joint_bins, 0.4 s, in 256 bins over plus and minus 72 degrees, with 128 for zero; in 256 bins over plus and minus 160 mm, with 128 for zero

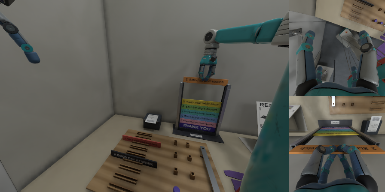R joints 0 93 7 65 91 -97 -7, 302 -738 374, 3 2 -100, 95 -32 2, 6, tips 0 -10 122, 10 0 122, 0 9 123, -9 0 123. L joints 100 27 -66 85 -78 99 -9, 418 6 465, 0 0 -100, 0 -100 0, 126, tips 0 73 123, 73 0 123, 0 -73 123, -73 0 123. Torso joints 593. Base. Head -46 17. Camera 141 -67 453, 66 -68 -30, -72 -70 0

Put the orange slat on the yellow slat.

128 127 126 130 126 129 129 0 128 128 128 128 128 128 128 128 128 128 128 128 128 128 128 128 128 128 128 255 128 128 128 128 128 128 128 128 128 128 128 128 128 128 128 128 128 128
